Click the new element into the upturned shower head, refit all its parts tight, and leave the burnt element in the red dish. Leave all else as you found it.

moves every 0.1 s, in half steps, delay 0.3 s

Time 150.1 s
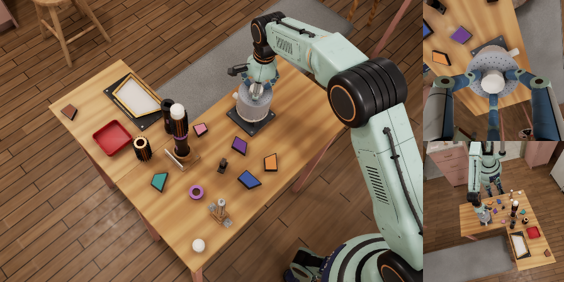C563 R539729417500600500497500600052t500466646i529517646m470517647e572631345

R500500500500404500500
R500500500500430500500
R500500500500462500500
hold
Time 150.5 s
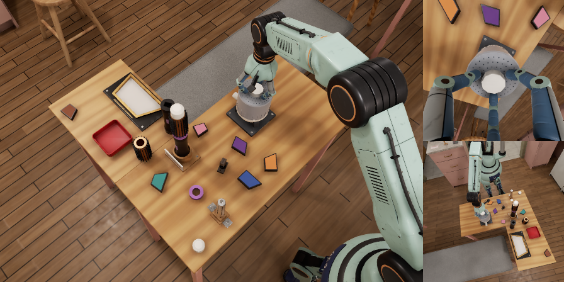C563 R539729417500600500423500564052t500466646i529517646m470517647e572631345

hold
R500500500500500500500
hold
hold
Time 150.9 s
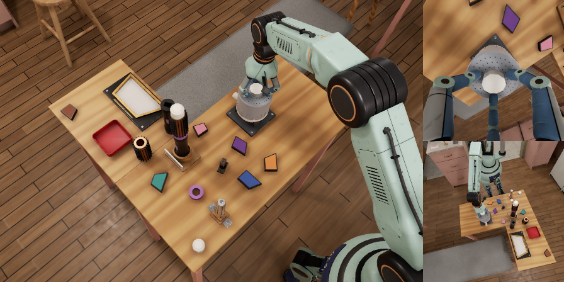C563 R539729417500600500410500544052t500466646i529517646m470517647e572631345

Rt500504500i496498500m504498500
hold
Rt500504500m504498500
Rt500504500i496498500m504498500
Rt500504500m504498500
Rt500504500i499500500m504497500
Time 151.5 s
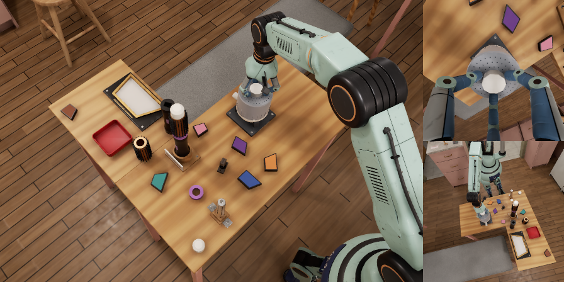C563 R539729417500600500410500544045t500470646i526515646m474515647e572631345

Rt500499500i501500500m504497500
Rt500510496i486491494m514492494
Rt500522490i472483484m527485484
Rt500530484i463479475m535480474
R500500500500506500500t500530484i463479474m535480474
R500500500500532500500
